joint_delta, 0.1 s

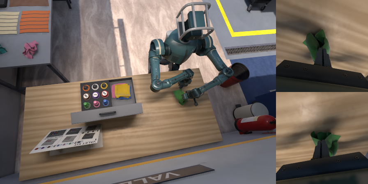R joints 90 15 -91 122 77 -92 106, 335 3 108, 22 0 -98, 0 100 0, 2. L joints 96 14 -98 88 101 -85 -107, 441 3 109, -8 0 -100, 0 -100 0, 2. Torso joints 363. Base. Camera 678 -597 1287, -29 16 -94, 20 98 10

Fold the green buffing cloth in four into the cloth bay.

R501508501509501499501501 L499492501497500500505501 B500500500
